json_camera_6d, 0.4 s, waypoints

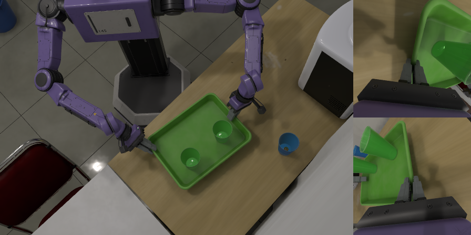R -101 128 1446, 75 49 45, -64 70 31, 11. L 229 -7 1469, -22 58 78, -77 39 -51, 10. Camera 1432, -11 -37 -92
{"right": {"position": [-0.101, 0.128, 1.446], "rotation": [0.155, 0.523, -0.838, -0.645, 0.696, 0.315], "gripper": 0.011}, "left": {"position": [0.229, -0.007, 1.469], "rotation": [0.598, 0.716, -0.361, -0.770, 0.387, -0.507], "gripper": 0.010}}

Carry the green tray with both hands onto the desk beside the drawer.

{"right": {"position": [-0.150, 0.197, 1.425], "rotation": [0.133, 0.519, -0.845, -0.657, 0.684, 0.316], "gripper": 0.000}, "left": {"position": [0.184, 0.070, 1.443], "rotation": [0.576, 0.729, -0.369, -0.786, 0.369, -0.497], "gripper": 0.000}}
